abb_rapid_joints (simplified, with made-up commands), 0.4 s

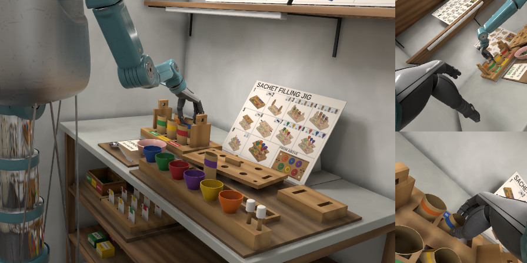R joints 22 13 -6 70 -15 -65 52, 526 -365 101, 1 -1 -100, 72 -69 1, 36, tips 15 21 125, 21 72 126, 4 72 125. L joints 17 32 -28 97 81 -41 -50, 464 101 231, 27 -44 -86, -45 73 -51, 96, tips 15 12 123, 21 -106 124, 4 -106 125. Torso joints 523. Base. Camera -1029 -821 495, 93 25 -26, 28 -96 7
T_ROB_R: MoveAbsJ [22.1,12.7,-6.5,70.5,-14.6,-65.2,52.1], v10, fine, tool0;
T_ROB_R: g_MoveTo 36.0;
T_ROB_R: Set_thumb [14.8,21.1,124.6];
T_ROB_R: Set_index [21.2,72.1,125.9];
T_ROB_R: Set_middle [3.8,72.2,125.5];
T_ROB_L: MoveAbsJ [17.1,31.5,-28.0,97.4,80.8,-41.4,-50.0], v10, fine, tool0;
T_ROB_L: g_MoveTo 96.0;
T_ROB_L: Set_thumb [15.1,12.0,123.1];
T_ROB_L: Set_index [21.2,-105.7,124.2];
T_ROB_L: Set_middle [4.1,-106.2,125.3];
Set_torso [522.9];
Set_base [0.0,0.0,0.0];

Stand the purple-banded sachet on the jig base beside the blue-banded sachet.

T_ROB_R: MoveAbsJ [21.8,13.1,-6.0,74.5,-13.8,-68.5,50.7], v40, fine, tool0;
T_ROB_R: g_MoveTo 38.0;
T_ROB_R: Set_thumb [14.9,19.6,124.5];
T_ROB_R: Set_index [21.2,73.0,125.9];
T_ROB_R: Set_middle [3.8,73.0,125.5];
T_ROB_L: MoveAbsJ [17.0,31.5,-28.0,97.4,80.8,-41.4,-49.9], v10, fine, tool0;
Set_base [0.1,0.0,0.0];
